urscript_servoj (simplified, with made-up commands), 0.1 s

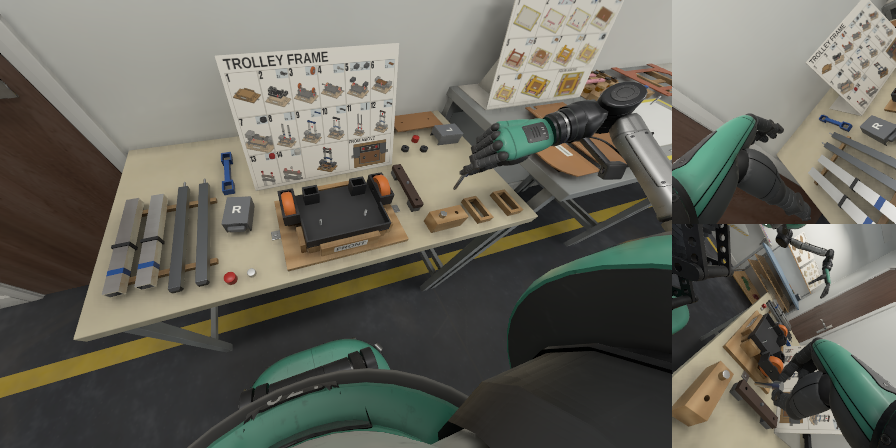R joints -6 63 31 91 123 -94 -104, 405 -425 914, 35 33 -88, -9 94 32, 3, tips 16 34 124, 16 59 125, 6 45 62, -10 43 56, -22 42 51. L joints 13 67 28 123 85 -76 1, 467 329 1062, 23 -11 -97, -87 41 -26, 96, tips 15 12 123, 21 -106 124, 4 -106 125, -13 -107 122, -28 -104 102. Torso joints 208. Base. Head -17 47. Camera 146 -24 1243, 51 -20 -83, -29 -95 5
right: servoj([-0.1097, 1.1027, 0.5370, 1.5798, 2.1534, -1.6428, -1.8085])
right: rq_move(247)
right: set_thumb([0.016, 0.034, 0.124])
right: set_index([0.016, 0.059, 0.125])
right: set_middle([0.006, 0.045, 0.062])
right: set_ring([-0.010, 0.043, 0.056])
right: set_little([-0.022, 0.042, 0.051])
left: servoj([0.2337, 1.1702, 0.4816, 2.1420, 1.4770, -1.3310, 0.0138])
left: rq_move(0)
left: set_thumb([0.015, 0.012, 0.123])
left: set_index([0.021, -0.106, 0.124])
left: set_middle([0.004, -0.106, 0.125])
left: set_ring([-0.013, -0.107, 0.122])
left: set_little([-0.028, -0.104, 0.102])
set_torso([0.208])
set_base([0.000, 0.000, 0.0000])
set_head([-0.3027, 0.8273])

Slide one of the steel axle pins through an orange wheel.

right: servoj([-0.0551, 1.1244, 0.4622, 1.5311, 2.2147, -1.5869, -1.6776])
right: rq_move(255)
right: set_thumb([0.017, 0.045, 0.121])
right: set_index([0.018, 0.049, 0.121])
right: set_middle([0.006, 0.045, 0.063])
right: set_ring([-0.011, 0.042, 0.056])
right: set_little([-0.021, 0.041, 0.051])
